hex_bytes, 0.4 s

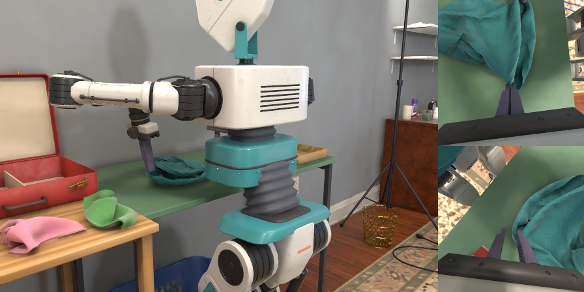R 0 363 1430, -16 98 -8, -95 -14 27, 31. L -244 352 1311, 13 98 12, 71 -1 -71, 2. Base. Camera 421, 0 20 98, 100 0 0

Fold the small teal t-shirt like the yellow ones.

83484E6FA85D7EFAA8C1C800800800800800800FDE800800800
